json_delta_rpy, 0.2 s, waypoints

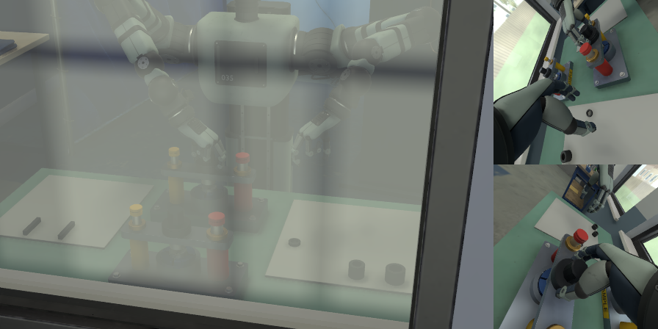R 451 0 142, -18 3 -98, 34 94 -3, 53, tips 11 3 105, 20 69 105, 5 70 105, -8 36 47. L 452 247 172, 0 0 -100, -59 81 0, 56, tips 12 -5 105, 20 -73 105, 5 -73 105, -9 -34 55. Base. Camera 1944 449 844, -88 -21 -42, -23 97 -1

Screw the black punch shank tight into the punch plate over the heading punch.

{"right": {"position": {"x": -0.3, "y": -1.7, "z": -1.7}, "rotation": {"roll": -0.4, "pitch": -0.3, "yaw": -28.2}, "grip": 0.48, "thumb": {"thumb_x": 3.4, "thumb_y": 14.5, "thumb_z": 0.0}, "index": {"index_x": -1.1, "index_y": -8.3, "index_z": -1.2}, "middle": {"middle_x": -0.2, "middle_y": -8.8, "middle_z": -2.2}, "ring": {"ring_x": 0.0, "ring_y": -0.4, "ring_z": 0.7}}, "left": {"position": {"x": -0.1, "y": 0.1, "z": 0.0}, "rotation": {"roll": 0.1, "pitch": 0.0, "yaw": 0.0}, "grip": 0.70, "thumb": {"thumb_x": 0.1, "thumb_y": 0.8, "thumb_z": 0.0}, "index": {"index_x": 0.0, "index_y": 0.1, "index_z": 0.0}, "middle": {"middle_x": 0.0, "middle_y": -0.2, "middle_z": 0.0}, "ring": {"ring_x": 0.0, "ring_y": 0.1, "ring_z": -0.1}}, "base": {"forward": -0.1, "left": -0.1, "turn_left": 0.0}}
